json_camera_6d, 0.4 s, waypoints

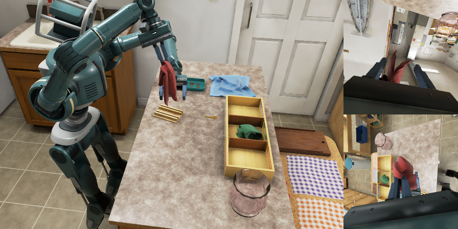R -23 -182 1054, 34 91 25, -94 32 11, 7. L 3 -69 1139, -2 63 -78, 100 1 -2, 75. Base. Camera 900, 1 -78 -62
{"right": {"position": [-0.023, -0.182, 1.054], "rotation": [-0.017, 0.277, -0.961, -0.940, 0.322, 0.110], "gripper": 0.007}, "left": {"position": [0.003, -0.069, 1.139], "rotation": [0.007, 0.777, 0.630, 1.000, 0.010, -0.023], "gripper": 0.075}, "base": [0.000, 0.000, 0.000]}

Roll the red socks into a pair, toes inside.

{"right": {"position": [-0.023, -0.182, 1.054], "rotation": [-0.019, 0.277, -0.961, -0.940, 0.322, 0.111], "gripper": 0.006}, "left": {"position": [0.004, -0.069, 1.139], "rotation": [0.006, 0.777, 0.630, 1.000, 0.005, -0.017], "gripper": 0.030}, "base": [0.000, 0.000, 0.000]}
